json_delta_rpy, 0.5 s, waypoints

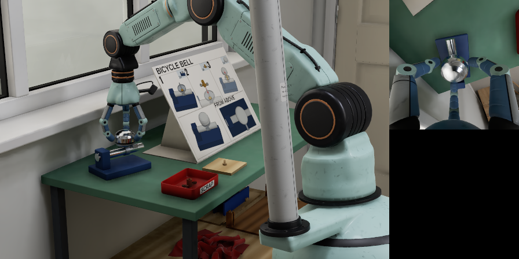R 599 100 102, 0 0 -100, -79 61 0, 62, tips 0 -39 146, 34 20 146, -34 19 146. Camera -856 997 612, 76 -59 -28, -62 -79 -1

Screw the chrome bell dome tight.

{"arm": {"position": {"x": 0.2, "y": -0.2, "z": -1.2}, "rotation": {"roll": 0.0, "pitch": 0.0, "yaw": 6.1}, "grip": 0.38, "thumb": {"thumb_x": 0.0, "thumb_y": 5.0, "thumb_z": 0.0}, "index": {"index_x": -4.0, "index_y": -2.0, "index_z": 0.0}, "middle": {"middle_x": 4.0, "middle_y": -2.0, "middle_z": 0.0}}}
